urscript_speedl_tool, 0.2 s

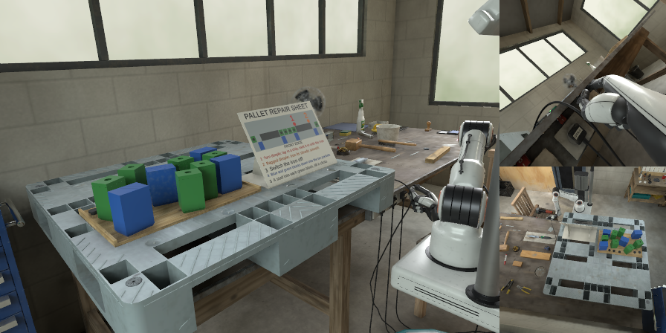R 683 618 1470, -85 -7 53, 53 -25 81, 0, tips 47 111 134, 36 153 173, 7 57 91, -14 54 84, -31 53 78. Base. Camera 1396, -2 28 96, 100 6 0

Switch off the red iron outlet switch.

speedl(in_tool([-0.005, -0.008, -0.021, 0.00, 0.00, 0.00]), a=5)
rq_move(255)
set_thumb([0.000, 0.000, 0.000])
set_index([0.000, 0.000, 0.000])
set_middle([0.000, 0.000, 0.000])
set_ring([0.000, 0.000, 0.000])
set_little([0.000, 0.000, 0.000])
set_base([0.000, 0.000, 0.00])
